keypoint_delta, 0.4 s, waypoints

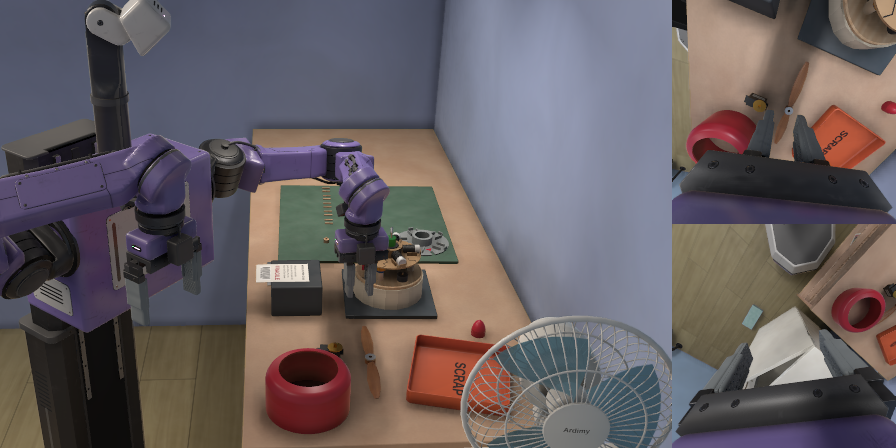R -230 665 1044, 0 100 0, 57 0 82, 94. L 70 852 1395, 0 100 0, 98 0 21, 30. Base. Camera 1803, 1 45 89, 100 -3 0

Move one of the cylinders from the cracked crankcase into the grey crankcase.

R500500500500500500500500500 L582484657500499507503500496 B500500500
